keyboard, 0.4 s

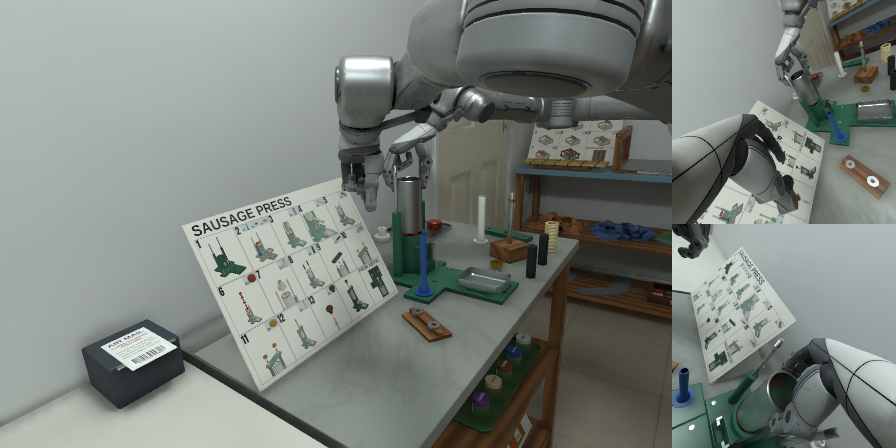R 161 231 1034, 0 100 -2, -100 0 6, 51, tips 13 17 134, 26 85 136, 6 83 135, -11 47 60. L 43 201 736, 0 100 0, 10 0 -100, 11, tips 17 -31 122, 18 -70 123, 7 -47 80, -11 -43 71. Base. Camera 1202, -2 30 96, 100 7 0

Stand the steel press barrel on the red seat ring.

R> f10 x15 L> x1
